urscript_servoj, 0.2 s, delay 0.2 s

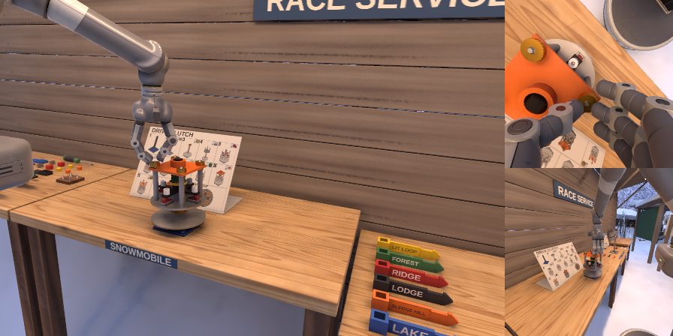R joints -45 52 -74 115 38 74 153, 531 -85 247, 0 0 -100, -64 76 0, 9, tips 0 -19 176, 30 18 178, 0 13 176, -30 18 178. Torso joints 874. Base. Camera -290 -714 496, 90 34 -27, 36 -93 5
servoj([-0.7881, 0.9087, -1.2831, 2.0143, 0.6657, 1.2843, 2.6668])
rq_move(240)
set_thumb([0.000, -0.019, 0.176])
set_index([0.030, 0.018, 0.178])
set_middle([0.000, 0.013, 0.176])
set_ring([-0.030, 0.018, 0.178])
set_torso([0.874])
set_base([0.000, 0.000, 0.0000])

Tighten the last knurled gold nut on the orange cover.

servoj([-0.6811, 0.7159, -1.0829, 2.0155, 0.5153, 1.0848, 1.9468])
rq_move(231)
set_thumb([0.000, -0.020, 0.175])
set_middle([0.000, 0.017, 0.178])
set_base([0.000, 0.000, -0.0002])
